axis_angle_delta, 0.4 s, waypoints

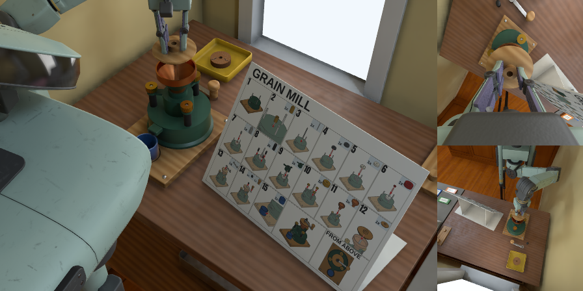R 679 64 271, 0 0 -100, 40 -92 0, 25. Base. Camera -173 -460 1004, 61 30 -73, 44 -90 -1

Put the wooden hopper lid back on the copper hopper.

position: 0.0 0.0 -1.1; rotation: 0.34 -0.65 0.68 0.1; gripper: 2.0
base: 0.0 0.0 0.0
